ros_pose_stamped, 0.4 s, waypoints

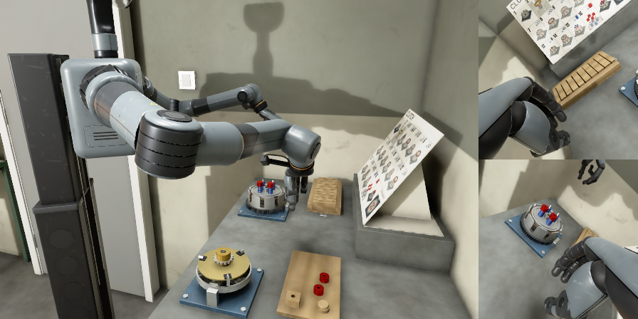R 521 -207 145, 1 0 -100, 38 93 1, 32, tips 17 22 123, 26 71 124, 6 71 124, -13 40 67. L 625 255 205, 0 1 -100, -86 51 0, 13, tips 17 -32 124, 25 -62 124, 6 -61 124, -13 -40 66. Base. Camera 194 -963 524, 22 93 -30, 97 -23 -1
right_pose: {position: {x: 0.5208, y: -0.2073, z: 0.1452}, orientation: {x: 0.192, y: 0.981, z: 0.002, w: 0.002}}
right_gripper: {position: 0.0322}
right_thumb: {thumb_x: 0.0166, thumb_y: 0.0225, thumb_z: 0.1233}
right_index: {index_x: 0.0257, index_y: 0.0710, index_z: 0.1244}
right_middle: {middle_x: 0.0056, middle_y: 0.0713, middle_z: 0.1244}
right_ring: {ring_x: -0.0131, ring_y: 0.0401, ring_z: 0.0665}
left_pose: {position: {x: 0.6249, y: 0.2546, z: 0.2045}, orientation: {x: -0.495, y: 0.869, z: 0.003, w: 0.003}}
left_gripper: {position: 0.0128}
left_thumb: {thumb_x: 0.0168, thumb_y: -0.0321, thumb_z: 0.1236}
left_index: {index_x: 0.0248, index_y: -0.0616, index_z: 0.1243}
left_middle: {middle_x: 0.0056, middle_y: -0.0614, middle_z: 0.1243}
left_ring: {ring_x: -0.0131, ring_y: -0.0398, ring_z: 0.0664}
base: {forward: 0.0000, left: 0.0000, turn_left: 0.000}

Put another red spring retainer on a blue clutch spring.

right_pose: {position: {x: 0.5335, y: -0.3501, z: 0.0933}, orientation: {x: 0.098, y: 0.995, z: -0.002, w: -0.001}}
right_gripper: {position: 0.0325}
right_thumb: {thumb_x: 0.0165, thumb_y: 0.0229, thumb_z: 0.1233}
right_index: {index_x: 0.0253, index_y: 0.0711, index_z: 0.1243}
right_middle: {middle_x: 0.0056, middle_y: 0.0714, middle_z: 0.1244}
right_ring: {ring_x: -0.0132, ring_y: 0.0400, ring_z: 0.0667}
left_pose: {position: {x: 0.6252, y: 0.2547, z: 0.2043}, orientation: {x: -0.495, y: 0.869, z: 0.004, w: 0.003}}
left_gripper: {position: 0.0129}
left_thumb: {thumb_x: 0.0169, thumb_y: -0.0322, thumb_z: 0.1236}
left_index: {index_x: 0.0246, index_y: -0.0616, index_z: 0.1243}
left_middle: {middle_x: 0.0056, middle_y: -0.0613, middle_z: 0.1242}
left_ring: {ring_x: -0.0133, ring_y: -0.0398, ring_z: 0.0660}
